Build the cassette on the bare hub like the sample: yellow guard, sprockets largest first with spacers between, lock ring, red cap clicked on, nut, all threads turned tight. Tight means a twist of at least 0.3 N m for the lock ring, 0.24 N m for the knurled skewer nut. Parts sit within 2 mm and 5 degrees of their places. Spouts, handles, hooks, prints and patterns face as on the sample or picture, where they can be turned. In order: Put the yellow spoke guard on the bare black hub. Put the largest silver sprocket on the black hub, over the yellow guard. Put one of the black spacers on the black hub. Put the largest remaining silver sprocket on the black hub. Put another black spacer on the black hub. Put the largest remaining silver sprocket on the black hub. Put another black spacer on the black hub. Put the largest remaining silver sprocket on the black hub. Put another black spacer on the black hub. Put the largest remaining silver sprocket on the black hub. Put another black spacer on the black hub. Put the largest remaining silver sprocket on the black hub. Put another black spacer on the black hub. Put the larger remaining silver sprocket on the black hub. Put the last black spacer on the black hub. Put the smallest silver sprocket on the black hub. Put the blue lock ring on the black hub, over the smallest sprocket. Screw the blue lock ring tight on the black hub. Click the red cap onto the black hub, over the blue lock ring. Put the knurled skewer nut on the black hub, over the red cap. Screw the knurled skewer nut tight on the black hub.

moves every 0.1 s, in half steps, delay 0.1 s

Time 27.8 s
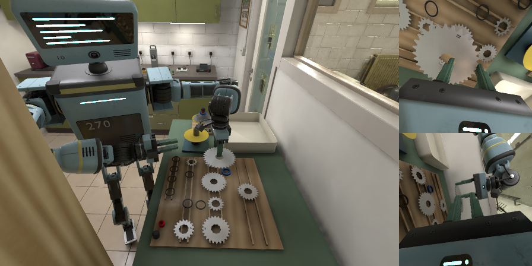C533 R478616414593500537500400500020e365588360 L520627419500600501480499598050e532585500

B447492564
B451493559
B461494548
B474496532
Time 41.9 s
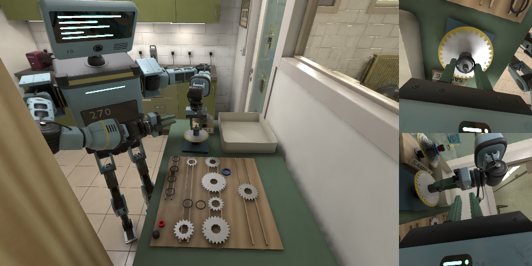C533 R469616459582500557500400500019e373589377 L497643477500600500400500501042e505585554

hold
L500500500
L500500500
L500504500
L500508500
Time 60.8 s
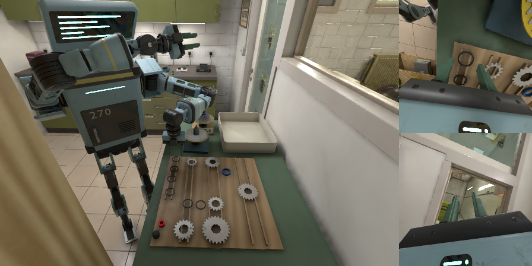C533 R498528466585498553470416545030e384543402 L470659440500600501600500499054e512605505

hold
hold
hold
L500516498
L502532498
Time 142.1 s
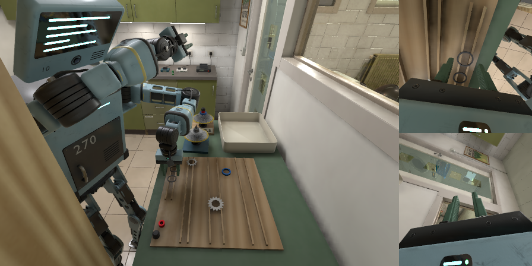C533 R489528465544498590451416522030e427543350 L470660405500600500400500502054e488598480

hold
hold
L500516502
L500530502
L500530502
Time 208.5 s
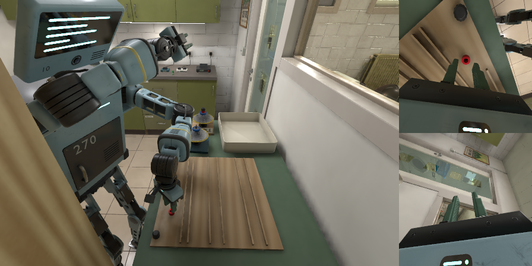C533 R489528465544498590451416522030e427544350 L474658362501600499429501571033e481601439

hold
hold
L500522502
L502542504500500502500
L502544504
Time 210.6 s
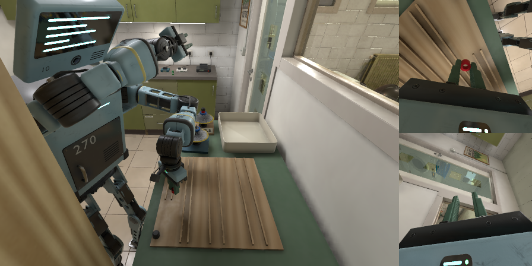C533 R488528465544498590451416522030e427544350 L478646377500600499429501571021e486596451

L522430615
L522434615
L524442619
L525458625
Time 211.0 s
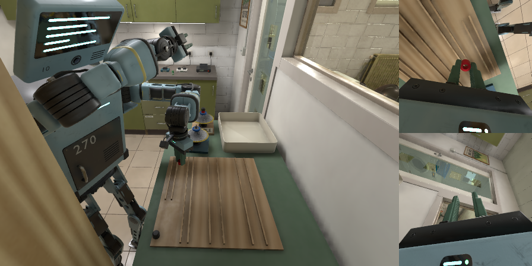C533 R488528465544498590451416522030e427544350 L483630405500600499430501571021e489588481

L525474631
L527488633
L527496633
L525500633502500500500
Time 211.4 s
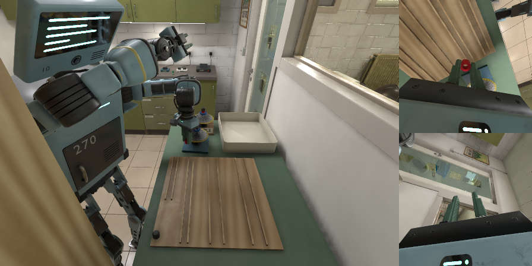C533 R489528465544498590451416522030e427544350 L488627433500600499430501571021e480587509

L525500633e428488612
L525500633
L527500631
L524502621
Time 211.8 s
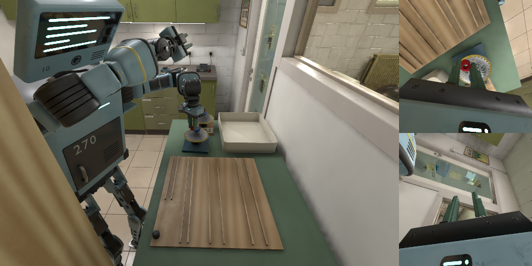C533 R488528465544498590451416522030e427544350 L493627458500600499430501571021e468585527

L522506603
L514522567502500500500
L506532530
L500524508
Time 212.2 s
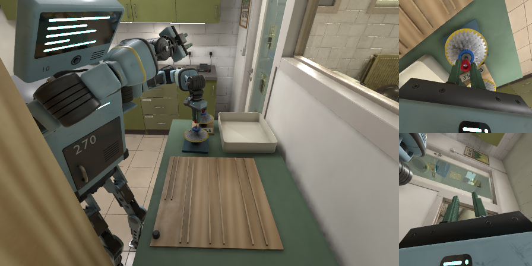C533 R488528465544498590451416522030e427544350 L496631477500600500430500571021e453584540

hold
L500502500
hold
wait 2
L500508498
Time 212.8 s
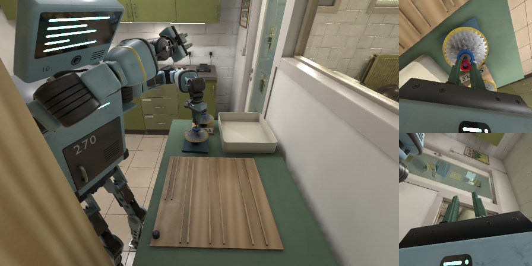C533 R488528465544498590451416522030e427543350 L497632477500600500430500571021e452585540

L498514498
L498518498
L500518500
L500516500
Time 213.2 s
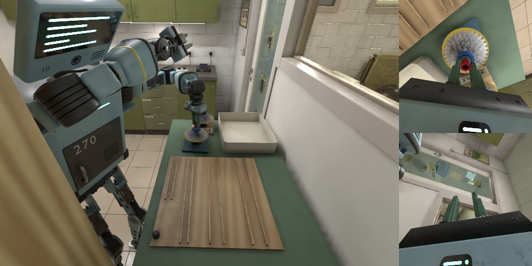C533 R488528465544498590451416522030e427543350 L496635477500600500430500571021e452585540

L500514500
L500514500
L500512500500500500490
L500512500
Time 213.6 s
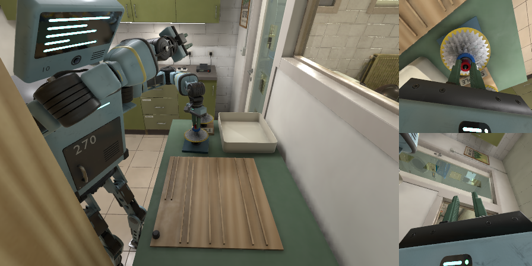C533 R488528465544498590451416522030e427543350 L496638477500600500430500571020e452585540

L500512500
L500514500
L500518500
L500518498
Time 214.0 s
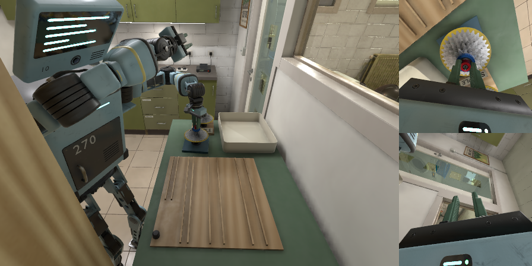C533 R488528465544498590451416522030e427544350 L497639477501600500429501571020e452586540

hold
hold
L500508498
L500500498
L500498498
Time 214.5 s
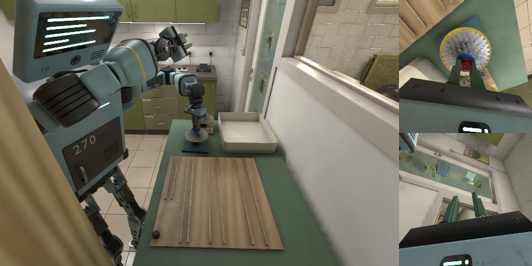C533 R488528465544498590451416522030e427544350 L497639477500600500429500571020e452586540

hold
hold
hold
L500498498500500502511
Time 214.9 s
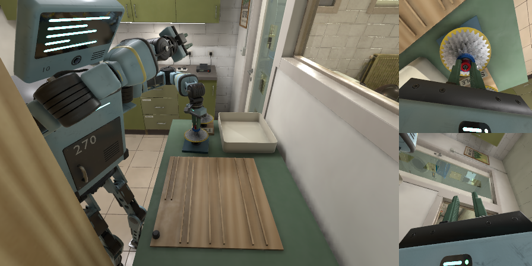C533 R488528465544498590451416522030e427543350 L497639477500600500429500571020e452586540

hold
hold
hold
hold
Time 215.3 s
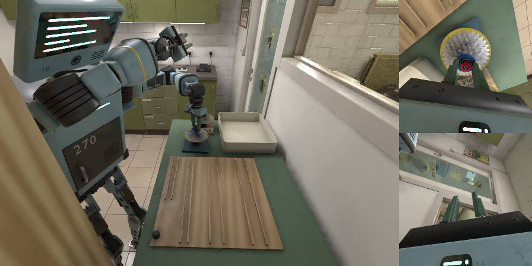C533 R488528465544498590451416522030e427543350 L497639477500600500429500571031e452586540

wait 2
L500474500
L498448492500500500503
L490442458500498500500
L482452421500496500500e554496459
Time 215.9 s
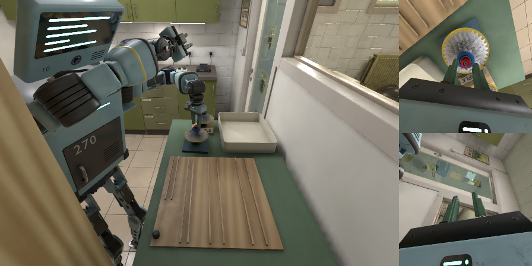C533 R488528465544498590451416522030e427543350 L496633476500600500429500571034e453585539

L476472391500494500500e573498438
L471492375500494500500
L467502374500494500500
L467500374500494500500
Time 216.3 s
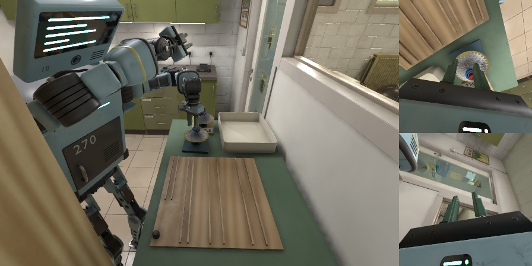C533 R489528465544498590451416522030e427544350 L491627455500600500427500568034e467585527

L467500370498492500500e570502388
L467500370498492500500e560498381
L469500371498492500500e549498375
L469502369500494500500e539500370
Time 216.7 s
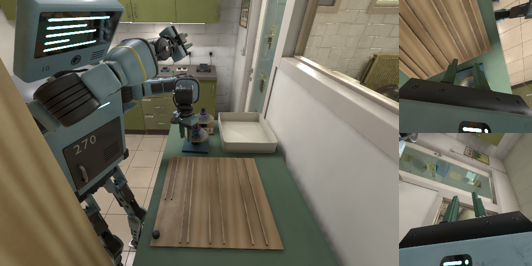C533 R488528465544498590451416522030e427543350 L485626428500600500423500564034e483586503

L467504372500494500500e529500368
L467504372498494498500
L469514373498494500500
L469520371498494500500
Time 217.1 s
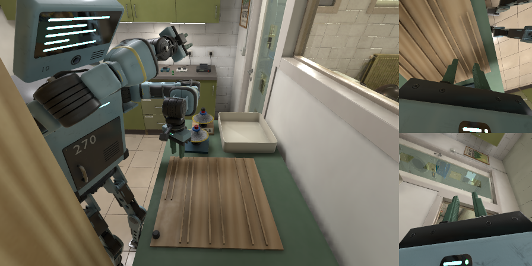C533 R489528465544498590451416522030e427544350 L477627396500600501420500560034e489586467

L469532375498494500500
L469540375498492500500
L472546379498492498500
L472548381498494498500
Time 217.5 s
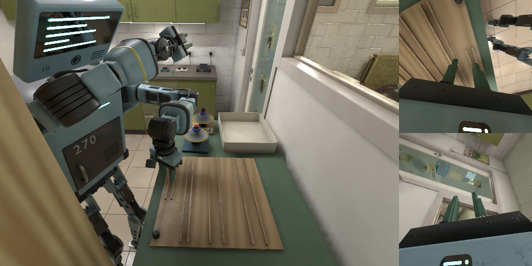C533 R488528465544498590451416522030e427544350 L471633373499600500417499556034e486588447

L472550383500494500500
L474554389500494500500
L482564417498496498500
L487574447
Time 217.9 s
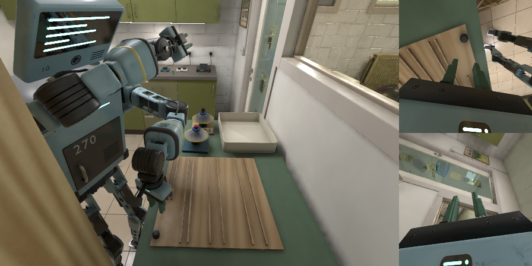C533 R488528465544498590451416522030e427543350 L464645345500600501414499551034e471594420

L497568476
L502552494498500500500
L502528500
hold
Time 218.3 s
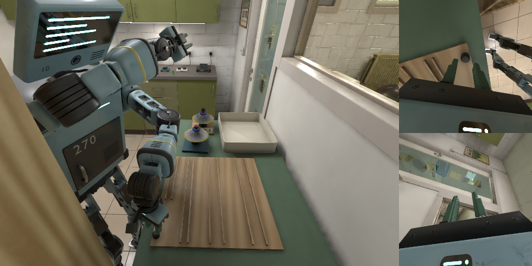C533 R489528465544498590451416522030e427543350 L463658340500600500414500551034e468599417

hold
hold
L502516502
L502530502
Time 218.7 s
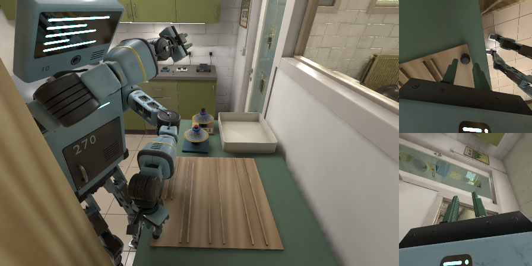C533 R488528465544498590451416522030e427543350 L463659340500600500414500551034e468599417

L500534502
L498528500
L500522500
L500516500
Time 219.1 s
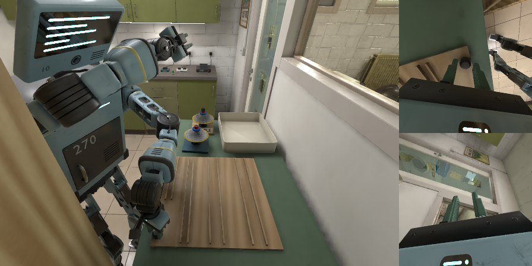C533 R489528465544498590451416522030e427544350 L463665341500600500414500551034e467602417

L500510500
L500506500500500500481
hold
hold
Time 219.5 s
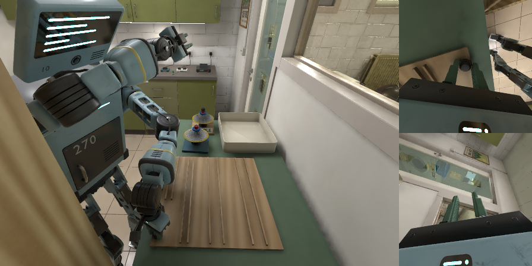C533 R488528465544498590451416522030e427543350 L463667341500600500414500551025e467604417

hold
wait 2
L502472502
L502442506500498500500
L507426524500486500500
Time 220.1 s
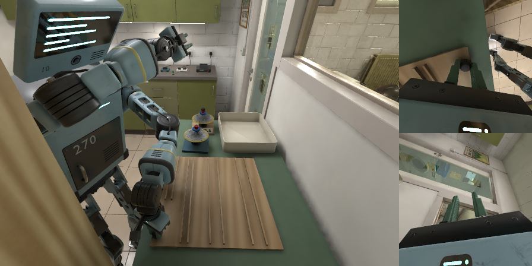C533 R489528465544498590451416522030e427544350 L464665341500600500414500551024e467603417

L510426546500472500500
L520428575500454502500
L525432599500436502500
L528434613502428502500
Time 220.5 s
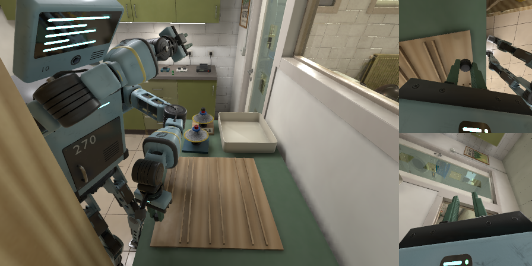C533 R488528465544498590451416522030e427544350 L466649350500600499406501533024e476595427

L528434617502426502500
L528438613502428500500
L528444613502428500500
L528452615502428502500
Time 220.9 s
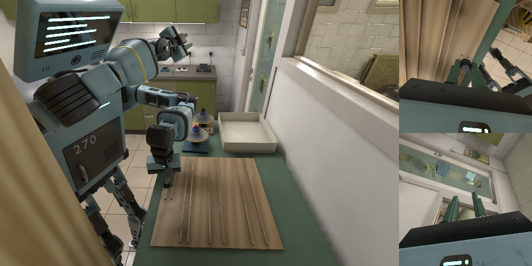C533 R488528465544498590451416522030e427544350 L472635374500600499402500480024e486590450

L528464617502430502500
L531478623502432502500
L533488628500432500500
L533496632500430500500
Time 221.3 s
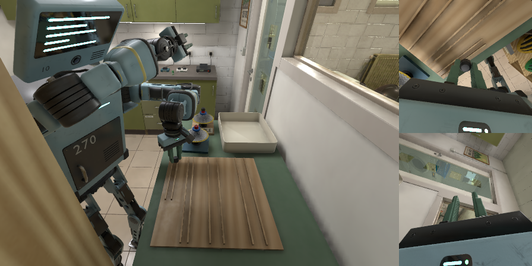C533 R489528465544498590451416522030e427544350 L479627403500600499429500430024e488588482

L533500634502428502500
L533500632502428502500
L533500630502428500500
L531500631502428500500e434488620
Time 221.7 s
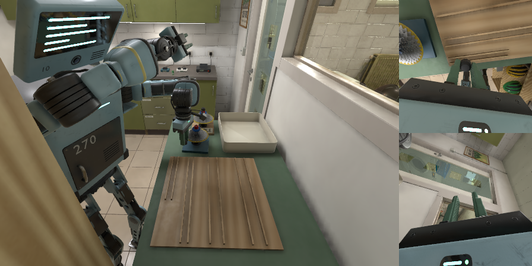C533 R489528465544498590451416522030e427544350 L485627428500600499469499405024e482588504

L531500631502428500500e426486610
L531500627500432500500e421488598
L531502623500434500500e420490584
L528504613502436500500
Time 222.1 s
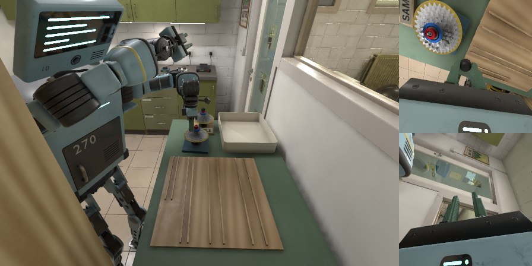C533 R488528465544498590451416522030e427544350 L492627459500600499528499404024e462585532

L525506597502444500500
L515522563502466500500
L508532530500488500500
L502524508
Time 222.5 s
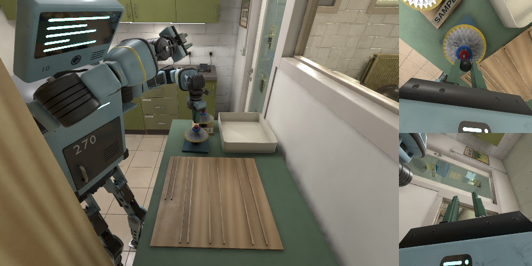C533 R488528465544498590451416522030e427544350 L496630477500600500558500418024e453584540

hold
hold
hold
L500500498
L500502496
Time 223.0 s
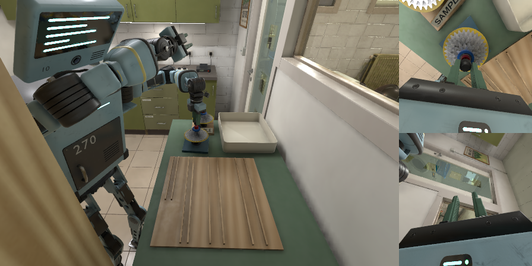C533 R488528465544498590451416522030e427543350 L497632477500600500558500418024e452585540

L500506496
L500510498
L500512500
L500514500
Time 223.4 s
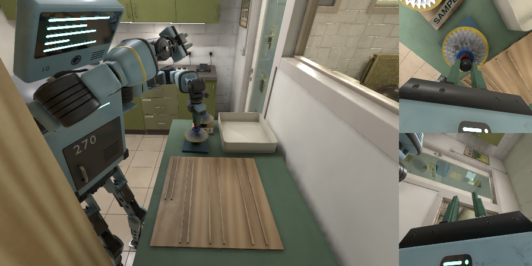C533 R488528465544498590451416522030e427543350 L497633477500600500558500418024e453585540

L502500500
L500500500
hold
hold
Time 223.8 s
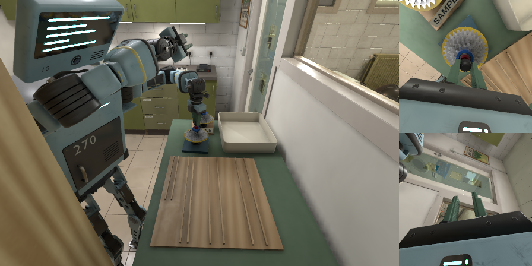C533 R489528465544498590451416522030e427544350 L497633477500600500557500418024e453585540

hold
hold
hold
L500500502
hold
